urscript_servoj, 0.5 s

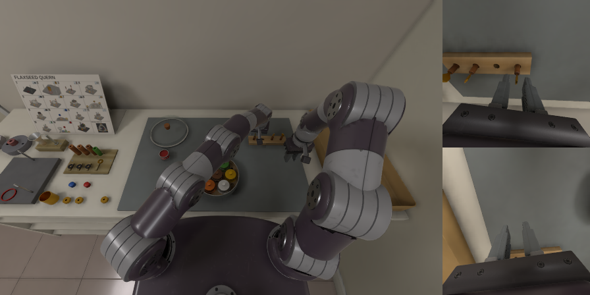R joints 18 17 34 96 0 32 -22, 414 -301 135, 1 0 -100, -8 100 0, 26. L joints -37 76 4 35 -11 47 31, 596 -178 84, 34 -8 -94, 22 98 0, 26. Torso joints 721. Base. Head 0 55. Camera 16 -2 786, 57 0 -82, 0 -100 0
servoj([0.3066, 0.3014, 0.5890, 1.6819, 0.0041, 0.5612, -0.3874]) # right
rq_move(185) # right
servoj([-0.6496, 1.3251, 0.0638, 0.6157, -0.1953, 0.8223, 0.5413]) # left
rq_move(184) # left
set_torso([0.721])
set_base([0.000, 0.000, 0.0000])
set_head([-0.0003, 0.9595])

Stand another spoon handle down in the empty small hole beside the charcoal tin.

servoj([-0.6499, 1.3428, 0.0617, 0.6038, -0.1966, 0.8164, 0.5426]) # left
